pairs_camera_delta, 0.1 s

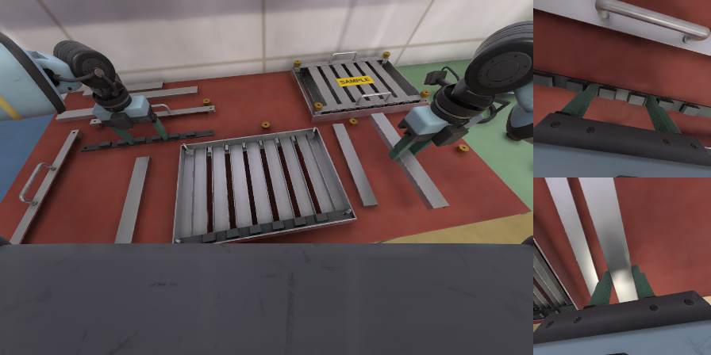R 328 -59 425, 0 49 87, 99 -15 9, 36. L -358 -120 534, 0 49 87, 99 -14 9, 88. Base. Head 0 60. Camera 419, 0 -50 -87

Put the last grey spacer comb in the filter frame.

R: position x=+0 y=+0 z=+0 grip=-8 | L: position x=+0 y=+0 z=+0 grip=-17 | base forward=+0 left=+0 turn_left=+0.0 | head pan=-0.1 tilt=-0.1
